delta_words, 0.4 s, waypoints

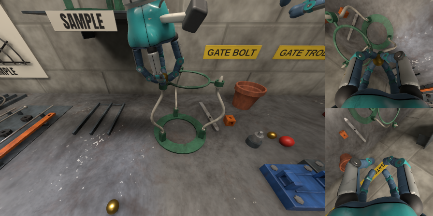R 261 -37 298, -40 76 51, -11 -59 80, 29, tips 0 -22 123, 21 0 123, 0 21 123, -21 0 123. L 1 94 239, 22 96 17, -5 19 -98, 16, tips 0 13 120, 15 0 121, 0 -17 122, -15 0 121. Base. Head 3 37. Camera 330, 0 60 80, 100 0 0

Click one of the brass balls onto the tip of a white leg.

R down 1 away 3 tipaway 0 open 1t500501500i500500500m500500500r500500500 L away 2 close 15t500467469i456500450m500547446r544500450 B500500500
